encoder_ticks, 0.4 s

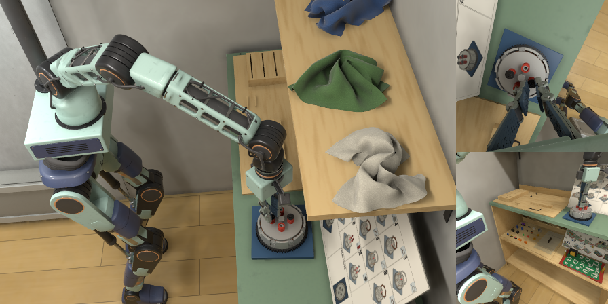R joints 47 53 19 66 -16 64 -150, 535 -376 962, 0 0 -100, -85 -53 0, 15. Torso joints 399. Base. Camera 476 -1106 2109, -2 63 -77, 99 -8 -9
2579,2649,2261,2795,1861,2779,342,15,399,0,0,2048

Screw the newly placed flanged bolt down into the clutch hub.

2587,2651,2278,2794,1846,2782,225,15,398,0,0,2048
